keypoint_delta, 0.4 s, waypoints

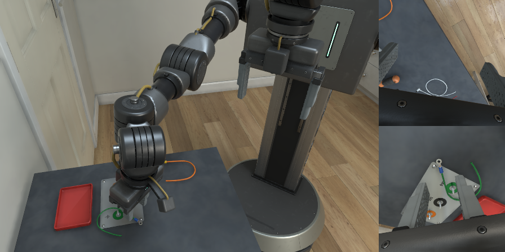R -116 545 394, -17 98 11, -55 0 -83, 36. L 155 299 451, 0 100 0, 84 0 -54, 110. Camera 603, 0 62 78, 100 -1 0

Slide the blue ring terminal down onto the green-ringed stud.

R491541507487499480513499519 L500500500
